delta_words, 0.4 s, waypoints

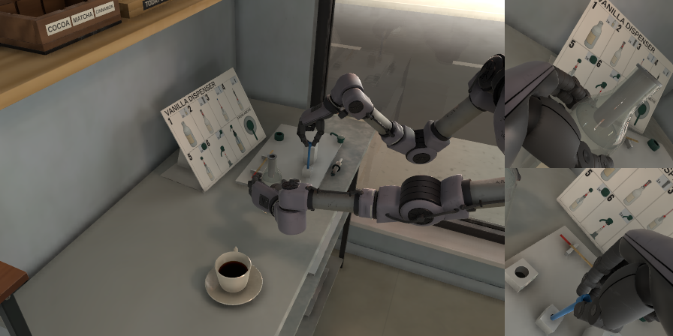R 190 768 1268, 0 100 0, -98 0 19, 6, tips 15 35 125, 21 57 126, 5 56 125, -11 40 64, -27 37 58. L 58 798 1096, 28 26 92, 96 0 -29, 58, tips 16 -11 124, 24 -83 125, 5 -84 126, -14 -84 122, -35 -78 109. Base. Camera 1694, 0 57 82, 100 0 0

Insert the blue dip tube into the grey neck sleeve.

R left 5 up 47 near 7 tipaway 0 close 6t501510497i499493497m500496498r500500495l500500497 L right 0 tipaway 0 close 14t503471495i499516498m500510498r500504500l500501500 B501500500
